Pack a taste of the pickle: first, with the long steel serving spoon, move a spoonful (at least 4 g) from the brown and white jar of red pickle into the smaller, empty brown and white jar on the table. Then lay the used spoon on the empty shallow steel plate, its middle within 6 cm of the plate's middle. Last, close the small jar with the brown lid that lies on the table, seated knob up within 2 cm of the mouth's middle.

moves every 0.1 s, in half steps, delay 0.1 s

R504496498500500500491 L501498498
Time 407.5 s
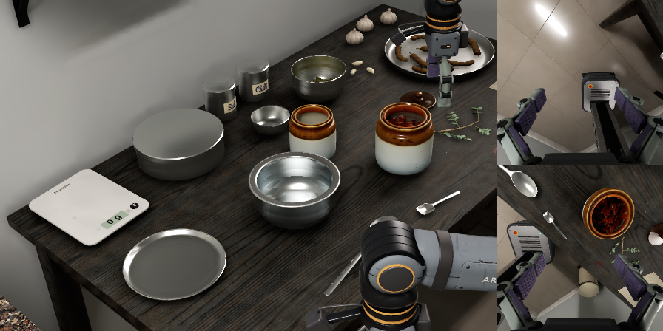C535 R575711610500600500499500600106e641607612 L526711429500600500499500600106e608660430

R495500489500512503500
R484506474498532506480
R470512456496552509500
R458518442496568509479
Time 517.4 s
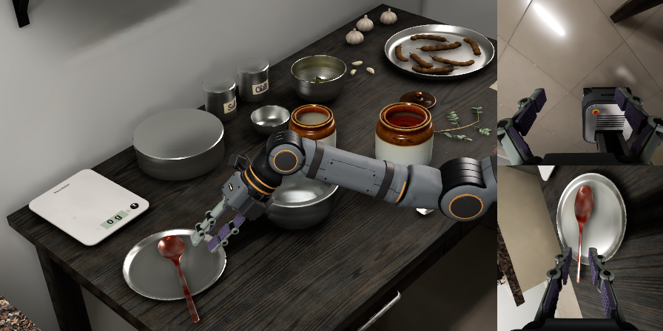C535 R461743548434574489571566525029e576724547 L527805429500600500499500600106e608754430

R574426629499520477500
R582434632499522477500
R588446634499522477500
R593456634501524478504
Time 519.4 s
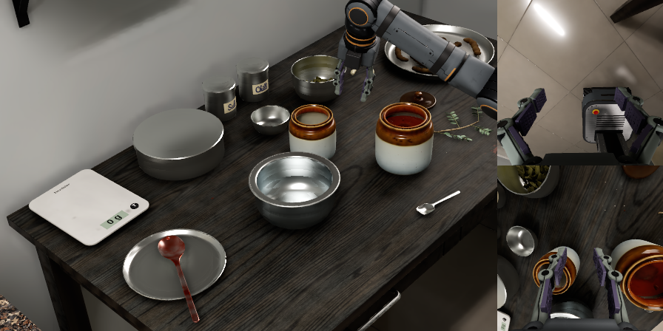C535 R538732651493597524591516463045e606710601 L527805429500600500499500600106e608754430

R621548603505532476500
R623550600507532478500 L501498498
R625550596507532478500
R625550594508530479500
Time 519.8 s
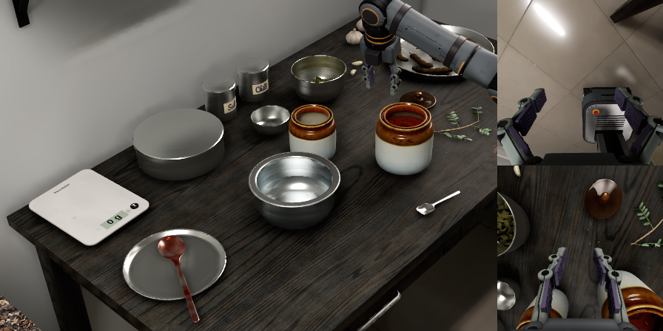C535 R557740668510596526585505447045e612707605 L527805429500600500499500600106e608754430

R614544581510526483500
R598538566509522487500
R567524544
R536512522504508495500
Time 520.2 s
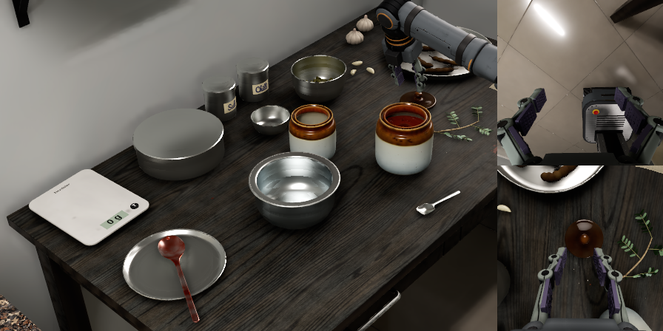C535 R574747682523593527576500435045e616705607 L527805429500600500499500600106e608754430

hold
hold
hold
hold
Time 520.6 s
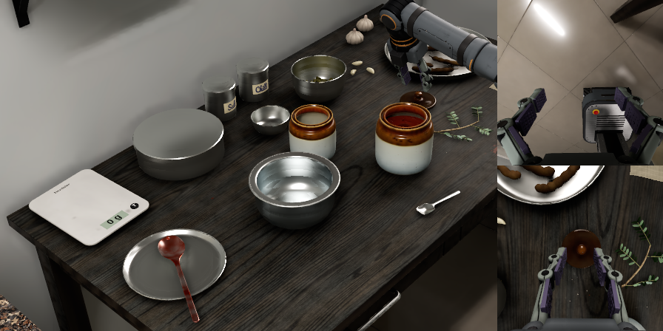C535 R577748684525593528575500434045e616705607 L526805429500600500499500600106e608754430

hold
hold
hold
hold
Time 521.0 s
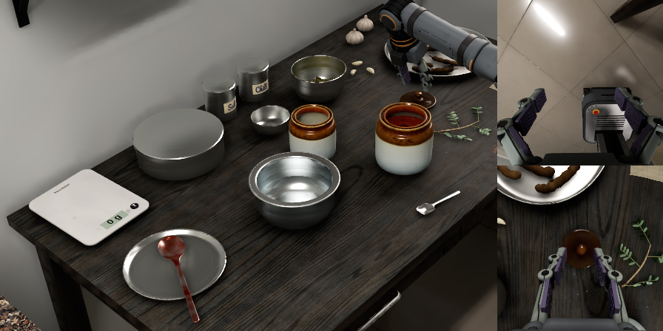C535 R577748684525593528575500434045e616705607 L527805429500600500499500600106e608754430

hold
hold
hold
hold
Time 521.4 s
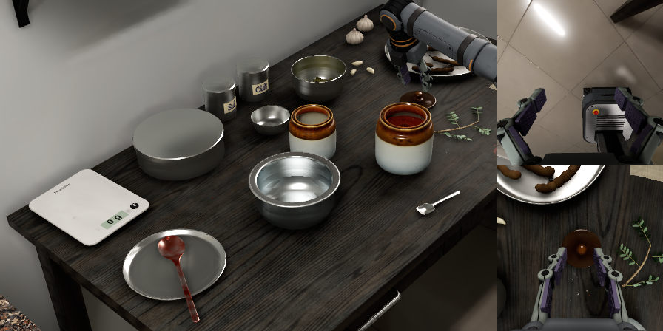C535 R577748684525593528575500434045e616705607 L527805429500600500499500600106e608754430

hold
hold
hold
hold
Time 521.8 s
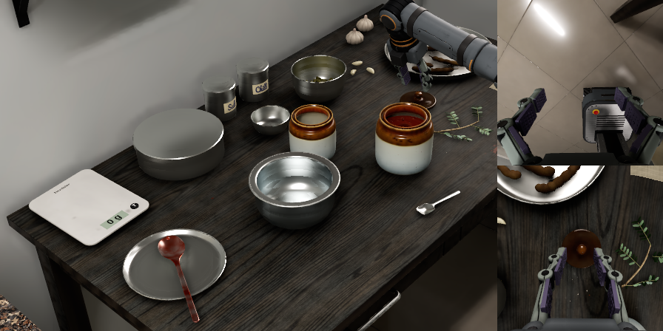C535 R577748684525593528575500434045e616705607 L527805429500600500499500600106e608754430

hold
hold
hold
hold
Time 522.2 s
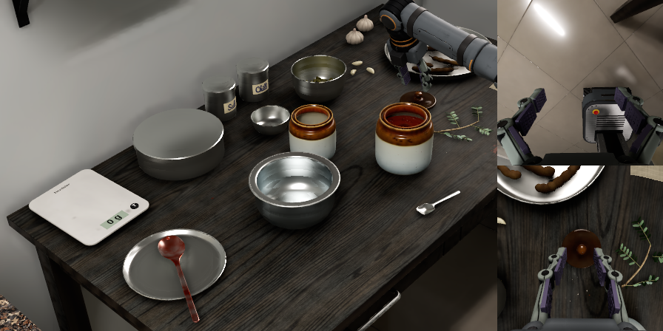C535 R577748684525593528575500434045e616705607 L527805429500600500499500600106e608754430

hold
hold
hold
hold
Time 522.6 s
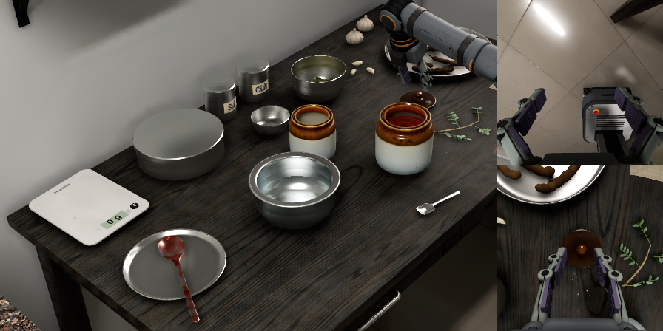C535 R577748684525593528575500434045e616705607 L527805429500600500499500600106e608754430

hold
hold
hold
hold
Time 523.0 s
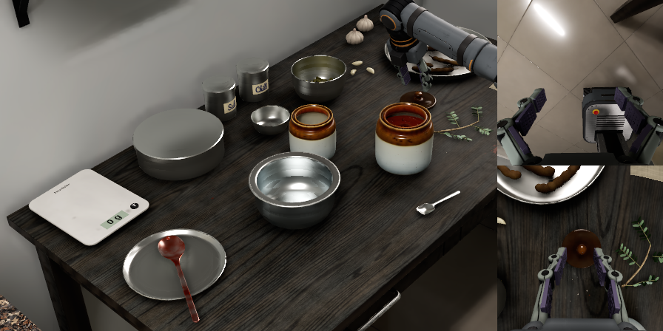C535 R577748684525593528575500434045e616705607 L527805429500600500499500600106e608754430

hold
hold
hold
hold
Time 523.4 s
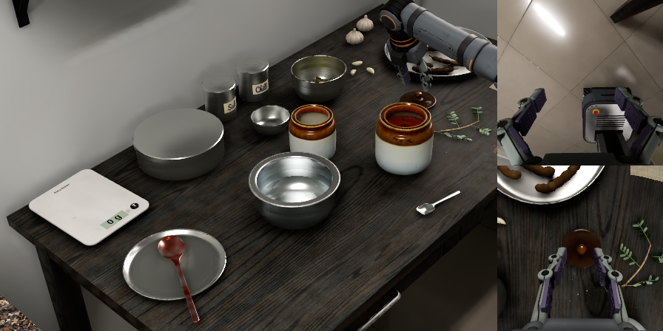C535 R577748684525593528575500434045e616705607 L527805429500600500499500600106e608754430

hold
hold
hold
hold
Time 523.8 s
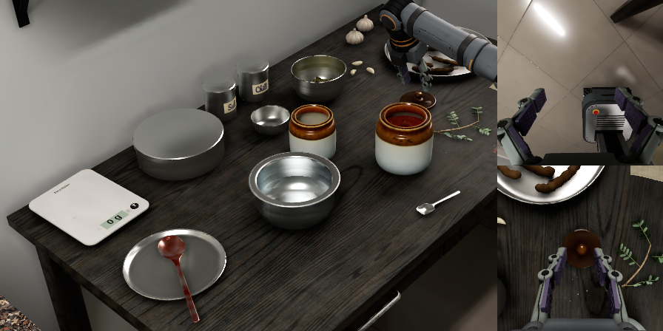C535 R577748684525593528575500434045e616705607 L527805429500600500499500600106e608754430

hold
hold
hold
hold
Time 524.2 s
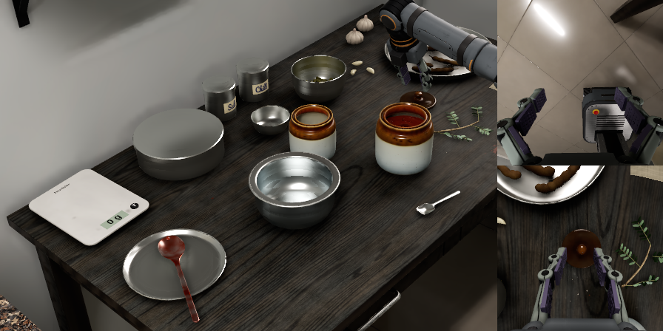C535 R577748684525593528575500434045e616705607 L527805429500600500499500600106e608754430

hold
hold
hold
hold
